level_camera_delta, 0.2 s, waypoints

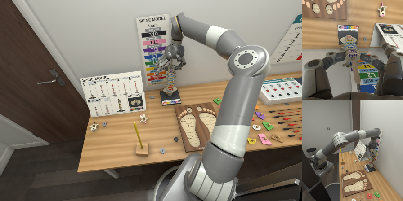R 84 573 718, -12 99 0, -99 -12 -9, 38, tips 0 -31 159, 30 94 176, 0 30 160, -30 94 176. Base. Camera 858, -6 77 63, 100 8 0

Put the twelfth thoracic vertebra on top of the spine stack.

R500501500500500500506t500496500m500504500r500500500 B500500500
